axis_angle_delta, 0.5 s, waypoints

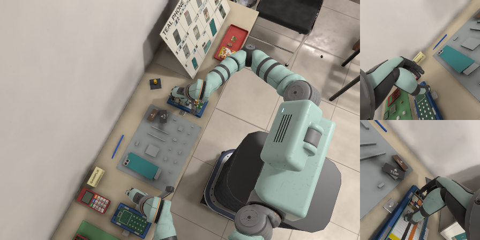R 512 -121 29, -2 1 -100, 100 -1 -2, 43, tips 13 -3 103, 12 69 106, 6 37 62. L 466 309 121, 0 0 -100, -100 0 0, 30, tips 12 -18 104, 20 -61 105, 5 -61 105. Base. Camera 307 298 1257, 13 -26 -96, -91 -42 0

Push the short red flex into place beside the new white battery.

right position: 2.5 0.1 -0.1; rotation: -0.53 -0.83 0.19 0.5; gripper: 5.8; thumb: -0.1 -0.1 0.1; index: 0.2 2.8 -0.5; middle: 0.0 0.0 0.0
left position: 0.2 -0.1 -0.1; rotation: 0.37 0.93 -0.06 0.2; gripper: 3.1; thumb: 0.0 0.0 0.0; index: 0.0 -0.1 0.0; middle: 0.0 0.0 0.0
base: 0.0 0.0 0.0
